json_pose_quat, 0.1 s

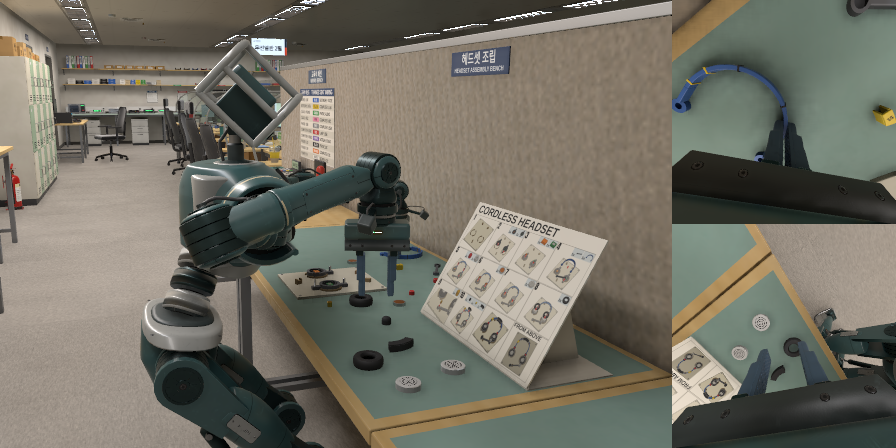R 198 -452 182, 0 0 -100, -94 35 0, 39. L 590 339 15, 0 0 -100, -68 -74 0, 5. Base. Camera -196 -1419 517, 31 93 -21, 95 -31 0
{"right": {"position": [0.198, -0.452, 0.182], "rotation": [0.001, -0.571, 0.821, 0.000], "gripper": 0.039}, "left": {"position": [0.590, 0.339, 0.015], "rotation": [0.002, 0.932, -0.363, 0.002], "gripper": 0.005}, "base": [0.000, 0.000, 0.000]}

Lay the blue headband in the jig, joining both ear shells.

{"left": {"position": [0.590, 0.339, 0.035], "gripper": 0.000}}
